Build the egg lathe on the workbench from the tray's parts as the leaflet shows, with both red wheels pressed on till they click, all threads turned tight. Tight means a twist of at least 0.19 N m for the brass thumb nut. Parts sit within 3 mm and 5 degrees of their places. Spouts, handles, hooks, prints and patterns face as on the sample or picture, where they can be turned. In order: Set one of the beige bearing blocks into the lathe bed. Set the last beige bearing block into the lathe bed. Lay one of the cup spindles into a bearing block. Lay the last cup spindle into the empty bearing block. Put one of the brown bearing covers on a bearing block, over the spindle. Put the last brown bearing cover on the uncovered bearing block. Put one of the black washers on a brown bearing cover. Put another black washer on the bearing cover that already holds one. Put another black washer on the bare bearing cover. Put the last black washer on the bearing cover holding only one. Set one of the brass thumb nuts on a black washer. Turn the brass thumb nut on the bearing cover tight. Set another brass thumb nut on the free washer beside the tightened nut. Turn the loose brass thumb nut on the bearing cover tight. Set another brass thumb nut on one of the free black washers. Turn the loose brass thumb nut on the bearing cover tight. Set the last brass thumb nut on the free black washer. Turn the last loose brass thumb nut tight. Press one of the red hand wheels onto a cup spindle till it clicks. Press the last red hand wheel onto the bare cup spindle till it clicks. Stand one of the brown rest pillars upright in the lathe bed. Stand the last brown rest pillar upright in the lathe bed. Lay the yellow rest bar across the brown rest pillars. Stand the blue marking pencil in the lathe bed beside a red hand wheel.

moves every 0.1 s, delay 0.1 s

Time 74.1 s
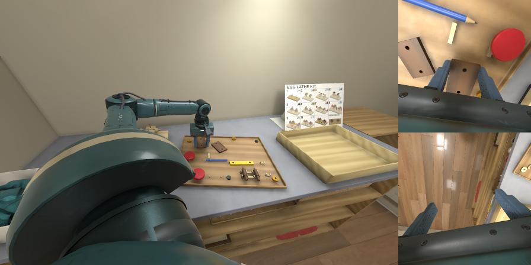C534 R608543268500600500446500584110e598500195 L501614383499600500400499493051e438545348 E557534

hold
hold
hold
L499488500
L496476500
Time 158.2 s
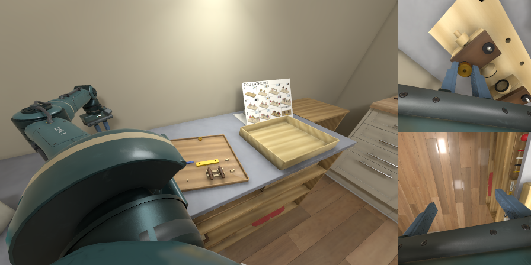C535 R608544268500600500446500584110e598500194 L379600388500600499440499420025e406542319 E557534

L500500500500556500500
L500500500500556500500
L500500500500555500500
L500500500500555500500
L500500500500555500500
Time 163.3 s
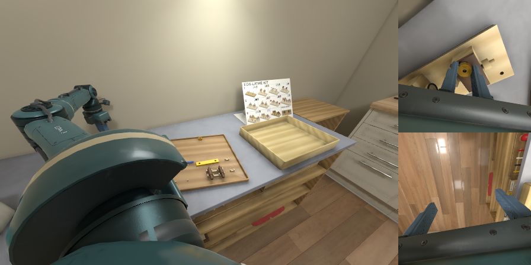C535 R608543268500600500446500584110e598500194 L379600388500600499594500465024e406542319 E557534

L500499500500518500500
L500499500500535500500
L500499500500547500500
L500500500500552500500
L500499500500555500500
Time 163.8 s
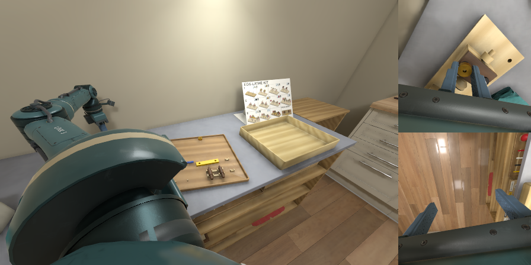C535 R608543268500600500446500584110e598500194 L379600388500600499570500429024e406542319 E557534

L500499500500555500500
L500499500500556500500
L500499500500555500500
L500499500500556500500
L500499500500556500500
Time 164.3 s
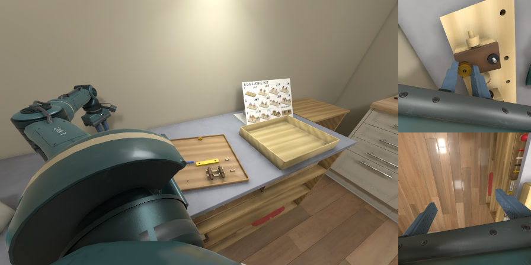C535 R608543268500600500446500584110e598500194 L379600388499600499477499403024e406543318 E557534

L500499500500555500500
L500499500500555500500
L500499500500555500500
L500499500500554500500
L500499499500545500500
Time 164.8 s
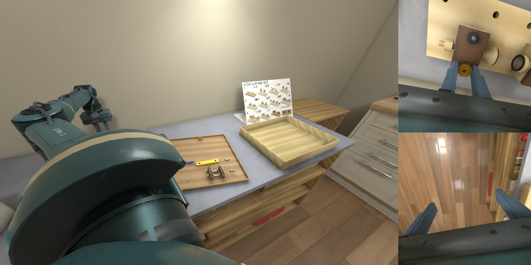C535 R608543268500600500446500584110e598500194 L379600388500600499405500468024e406543318 E557534

Re500500501 L500499499500535500500e500496500
L500499499500530500500
L500499500500529500500
L500499500500529500500
L500499500500529501500
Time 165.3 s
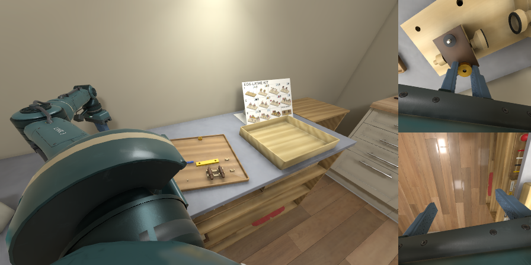C535 R608543268500600500446500584110e598500194 L379600388500600499406500534024e406542318 E557534

L500499499500529501500
L500499499500528500500
L500499499500529500500
L500499500500529500500
L500499500500529500500
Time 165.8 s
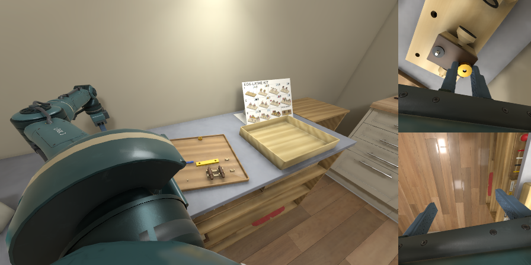C535 R608543268500600500446500584110e598500194 L379600388500600499437500577024e406543318 E557534

L500499500500529500500
L500500500500528500500
L500500500500528500500
L500500500500529500500
L500500500500528500500
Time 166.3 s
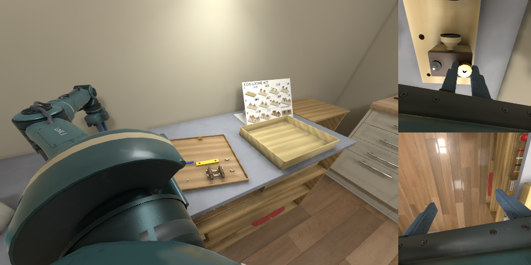C535 R608543268500600500446500584110e598500194 L379600388500600499484501599023e406543319 E557534

L500500500500522500500
L500500500500500500500
hold
hold
hold
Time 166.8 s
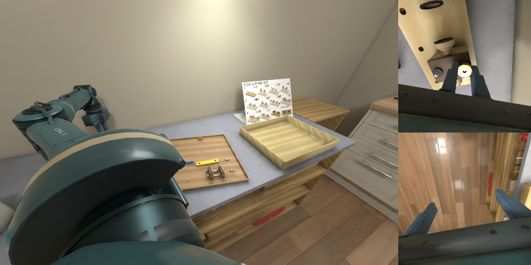C535 R608543268500600500446500584110e598500194 L379600388500600499505501600023e406543319 E557534

hold
L500500500500500500500
L500500500500503500500
L500500500500508500500
L500500500500511500500
L500500500500511500500
L500500500500508500500
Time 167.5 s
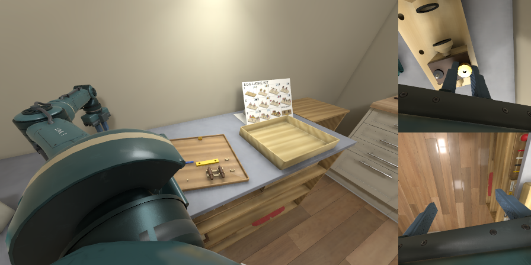C535 R608543268500600500446500584110e598500194 L378600388500600499515501599023e406543319 E557534

hold
hold
L500500500500501500513
hold
hold
